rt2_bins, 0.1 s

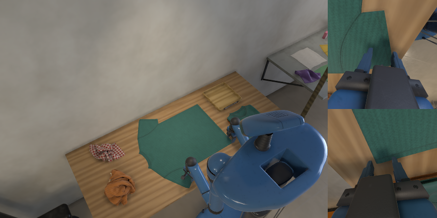R 438 -281 838, 0 0 -100, 99 -13 0, 51. L 341 195 838, 0 0 -100, -99 -15 0, 51. Base. Camera -378 795 2741, 56 -32 -77, -53 -85 -3

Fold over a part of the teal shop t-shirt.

0 130 130 127 128 128 134 122 125 133 127 128 127 121 122 128 128 128
